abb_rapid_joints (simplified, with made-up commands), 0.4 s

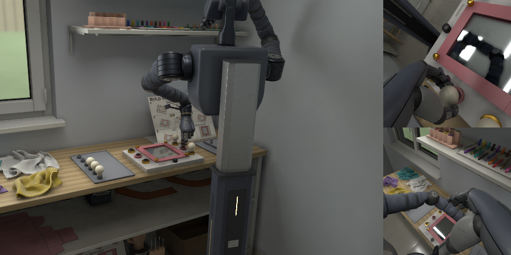R joints 103 28 -33 113 -68 97 -109, 288 -28 1459, -33 38 -87, 76 65 0, 96, tips 15 -12 123, 21 106 124, 4 106 125, -13 107 122, -28 104 102. L joints 70 6 -105 60 98 -81 -134, 491 30 836, 24 -4 -97, 96 -12 25, 31, tips 15 -23 124, 24 -69 125, 6 -70 125, -10 -42 58, -22 -41 52. Torso joints 800. Base. Camera -1413 618 1503, 91 -30 -28, -30 -95 5
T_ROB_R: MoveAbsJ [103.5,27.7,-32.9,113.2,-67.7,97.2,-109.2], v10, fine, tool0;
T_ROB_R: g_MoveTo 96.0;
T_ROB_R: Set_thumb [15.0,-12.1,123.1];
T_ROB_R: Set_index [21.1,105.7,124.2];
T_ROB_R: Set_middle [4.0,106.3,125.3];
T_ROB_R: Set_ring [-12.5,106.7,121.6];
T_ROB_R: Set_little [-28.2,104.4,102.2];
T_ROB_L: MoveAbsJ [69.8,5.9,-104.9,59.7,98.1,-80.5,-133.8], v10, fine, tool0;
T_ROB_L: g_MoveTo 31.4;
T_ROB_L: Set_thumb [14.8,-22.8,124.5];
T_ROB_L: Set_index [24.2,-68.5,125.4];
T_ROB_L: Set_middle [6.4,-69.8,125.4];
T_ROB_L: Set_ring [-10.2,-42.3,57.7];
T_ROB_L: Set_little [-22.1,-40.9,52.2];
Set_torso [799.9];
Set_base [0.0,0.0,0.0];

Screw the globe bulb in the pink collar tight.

T_ROB_R: MoveAbsJ [103.5,27.7,-33.0,113.1,-67.7,97.2,-109.3], v10, fine, tool0;
T_ROB_R: Set_thumb [14.9,-12.0,123.1];
T_ROB_L: MoveAbsJ [70.5,4.1,-106.7,59.4,95.7,-83.4,-144.6], v20, fine, tool0;
T_ROB_L: g_MoveTo 34.9;
T_ROB_L: Set_thumb [14.9,-20.7,124.4];
T_ROB_L: Set_index [24.2,-71.6,125.6];
T_ROB_L: Set_middle [6.4,-72.7,125.6];
T_ROB_L: Set_ring [-10.1,-42.2,58.0];
T_ROB_L: Set_little [-22.3,-41.5,52.0];
